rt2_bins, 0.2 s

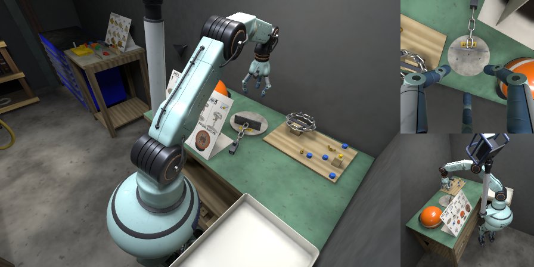R 325 519 232, 0 0 -100, -67 75 0, 71, tips 0 -44 147, 38 22 147, -38 22 147. Base. Camera 144 -386 738, -7 75 -66, 100 9 -1

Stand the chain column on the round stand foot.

0 132 115 118 129 130 79 126 128 128 128 128 128 128 128 128 128 128 128 128
